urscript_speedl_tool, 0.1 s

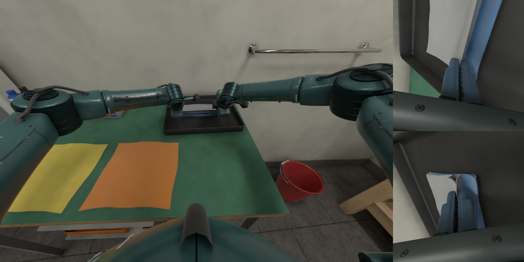R 112 363 577, -5 75 66, 6 66 -74, 2. L -89 362 561, -5 74 67, 5 67 -74, 2. Base. Head 0 41. Camera 400, 0 66 75, 100 0 0

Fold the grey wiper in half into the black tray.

speedl(in_tool([0.003, 0.029, -0.019, 0.00, 0.00, 0.00]), a=5) # right
rq_move(255) # right
speedl(in_tool([0.000, 0.031, -0.022, 0.00, 0.00, 0.00]), a=5) # left
rq_move(255) # left
set_base([0.000, 0.000, 0.00])
set_head([0.00, 0.00])
